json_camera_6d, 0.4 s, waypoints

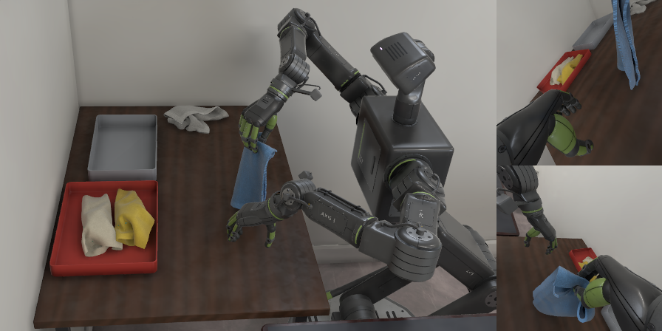R 24 -50 1671, -15 86 49, -72 24 -65, 0, tips 16 46 121, 21 59 125, 4 58 125, -13 53 122, -27 55 109. L 12 178 1579, -7 79 61, 90 31 -31, 64, tips 15 -7 124, 21 -86 125, 4 -86 125, -13 -87 121, -28 -89 109. Base. Camera 1935, 6 -83 -56
{"right": {"position": [0.024, -0.050, 1.671], "rotation": [0.677, 0.451, -0.582, -0.720, 0.242, -0.650], "gripper": 0.000, "thumb": [0.016, 0.046, 0.121], "index": [0.021, 0.059, 0.125], "middle": [0.004, 0.058, 0.125], "ring": [-0.013, 0.053, 0.122], "little": [-0.027, 0.055, 0.109]}, "left": {"position": [0.012, 0.178, 1.579], "rotation": [0.432, -0.527, 0.732, 0.900, 0.310, -0.307], "gripper": 0.064, "thumb": [0.015, -0.007, 0.124], "index": [0.021, -0.086, 0.125], "middle": [0.004, -0.086, 0.125], "ring": [-0.013, -0.087, 0.121], "little": [-0.028, -0.089, 0.109]}, "base": [0.000, 0.000, 0.000]}

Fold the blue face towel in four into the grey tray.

{"right": {"position": [0.005, -0.090, 1.674], "rotation": [0.547, 0.504, -0.669, -0.822, 0.172, -0.542], "gripper": 0.000, "thumb": [0.019, 0.068, 0.109], "index": [0.020, 0.041, 0.118], "middle": [0.005, 0.049, 0.121], "ring": [-0.013, 0.053, 0.122], "little": [-0.027, 0.055, 0.109]}, "left": {"position": [0.012, 0.178, 1.579], "rotation": [0.420, -0.535, 0.733, 0.905, 0.308, -0.294], "gripper": 0.064, "thumb": [0.015, -0.007, 0.124], "index": [0.021, -0.086, 0.125], "middle": [0.004, -0.086, 0.125], "ring": [-0.013, -0.087, 0.121], "little": [-0.027, -0.088, 0.110]}, "base": [0.000, 0.000, 0.000]}
